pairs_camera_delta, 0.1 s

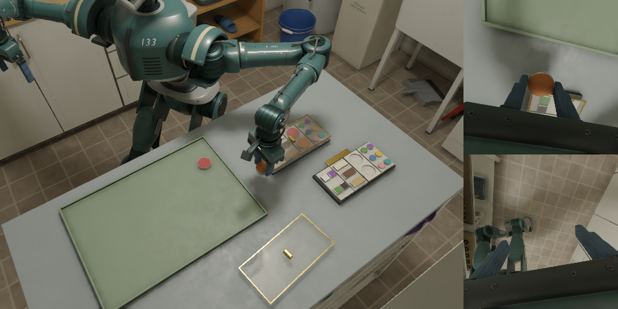R -710 -270 1199, 0 61 79, -88 -37 28, 110. L 95 35 1093, -1 60 80, -56 -66 50, 42. Base. Camera 958, 0 -61 -79

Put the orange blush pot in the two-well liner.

L: position x=+68 y=-2 z=+2 rotation rx=+0.0 ry=+0.3 rz=-0.2 grip=-10 | base forward=+0 left=+0 turn_left=+0.0
